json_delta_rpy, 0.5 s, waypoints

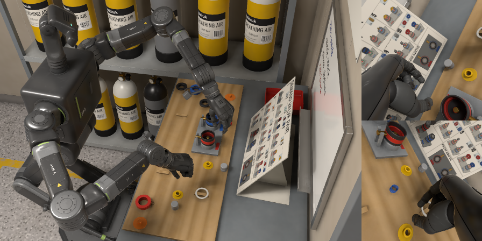R 488 -153 915, 0 0 -100, 81 59 0, 6, tips 15 31 125, 15 62 126, 7 44 74, -10 40 66, -22 39 59. L 593 59 966, 0 1 -100, -82 58 1, 19, tips 15 -23 125, 15 -70 126, 6 -44 74, -10 -40 66, -21 -39 60. Base. Camera 735 -979 2049, -19 68 -70, 97 23 -5

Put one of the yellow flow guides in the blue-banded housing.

{"right": {"position": {"x": -10.7, "y": -39.0, "z": -36.0}, "rotation": {"roll": 0.0, "pitch": 0.2, "yaw": 0.0}, "thumb": {"thumb_x": -0.1, "thumb_y": 0.2, "thumb_z": 0.0}, "index": {"index_x": -0.3, "index_y": 0.5, "index_z": -0.1}, "middle": {"middle_x": -0.1, "middle_y": 0.1, "middle_z": -0.4}, "ring": {"ring_x": 0.0, "ring_y": 0.1, "ring_z": -0.6}, "little": {"little_x": 0.2, "little_y": 0.0, "little_z": 0.0}}, "left": {"position": {"x": -25.6, "y": -84.0, "z": -60.9}, "rotation": {"roll": -0.1, "pitch": 0.0, "yaw": -0.6}, "thumb": {"thumb_x": 0.1, "thumb_y": 0.0, "thumb_z": 0.0}, "index": {"index_x": -0.2, "index_y": 0.5, "index_z": 0.0}, "middle": {"middle_x": -0.1, "middle_y": 0.1, "middle_z": -0.3}, "ring": {"ring_x": 0.0, "ring_y": -0.1, "ring_z": 0.0}, "little": {"little_x": 0.4, "little_y": -0.5, "little_z": -0.3}}, "base": {"forward": -0.1, "left": -0.1, "turn_left": 0.0}}
